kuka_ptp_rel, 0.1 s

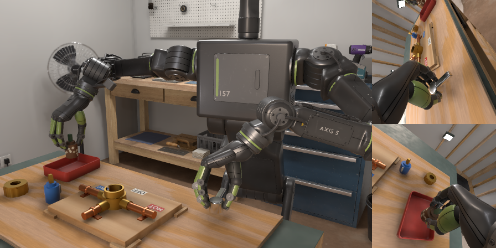R joints 120 102 -119 134 55 -74 59, 362 -419 96, 0 -1 -100, 92 -38 1, 28, tips 15 24 124, 21 67 125, 4 67 126, -13 59 122, -28 61 109. L joints 56 38 -60 115 65 -66 -24, 454 50 52, 33 3 -94, -10 100 0, 25, tips 15 -28 124, 21 -69 125, 4 -67 126, -12 -63 122, -28 -65 109. Torso joints 423. Base. Camera 1094 258 405, -89 -39 -26, -40 92 -1

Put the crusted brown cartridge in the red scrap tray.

R: PTP_REL {A1 -1.36, A2 0.10, A3 -1.32, A4 -0.40, A5 -1.91, A6 2.01, A7 0.80}
R: GRIP(12.8)
L: GRIP(9.7)
